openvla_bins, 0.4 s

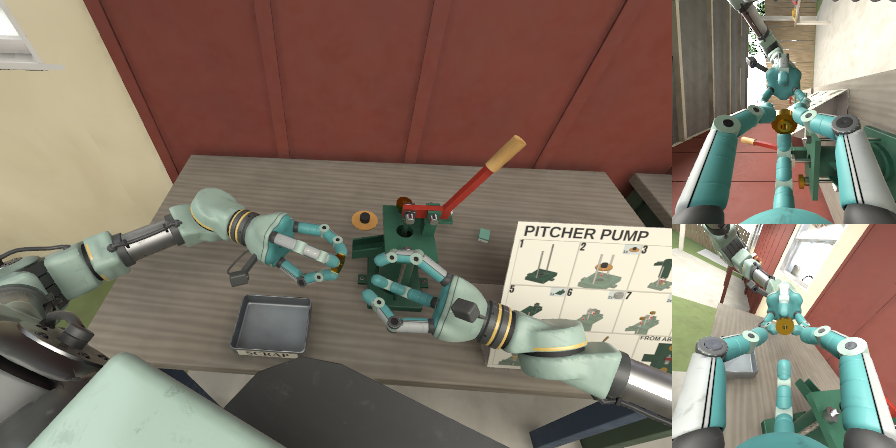R 64 84 493, -90 -32 29, 43 -67 60, 43, tips 0 -30 146, 26 15 147, -26 15 146. L -5 59 516, 90 32 -28, -22 92 34, 24, tips 0 20 146, 17 -9 146, -18 -10 146. Base. Head 26 48. Camera 674, 0 -67 -75

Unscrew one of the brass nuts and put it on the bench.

103 119 138 128 128 128 73 128 130 128 126 126 127 130 126 127 128 128 128 128 128 128 17 128 128 128 128 128 128 128 128 128 128 128 128 128 128
